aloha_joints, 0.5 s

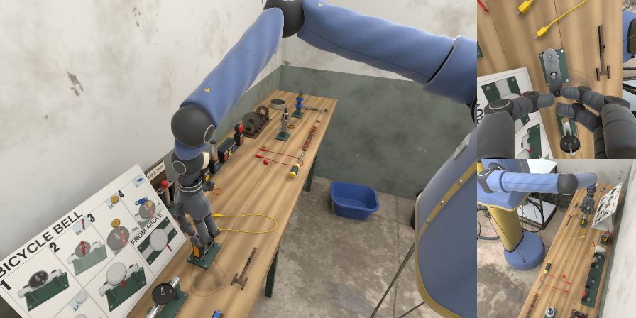R joints 105 0 -118 95 -61 12 16, 695 174 113, 0 0 -100, -98 19 0, 5, tips 0 -14 159, 15 16 161, -15 10 158. Torso joints 780. Base. Camera 333 610 736, 39 -75 -54, -88 -47 2
[1.837, 0.004, -2.061, 1.666, -1.062, 0.218, 0.277, 0.03, 0.000, -0.014, 0.159, 0.015, 0.016, 0.161, -0.015, 0.010, 0.158, 0.780, 0.000, 0.000, 0.000]

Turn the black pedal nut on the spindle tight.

[1.819, 0.014, -2.039, 1.661, -1.087, 0.202, 0.405, 0.00, 0.000, -0.007, 0.155, 0.015, 0.008, 0.158, -0.015, 0.005, 0.158, 0.781, 0.000, 0.000, 0.000]
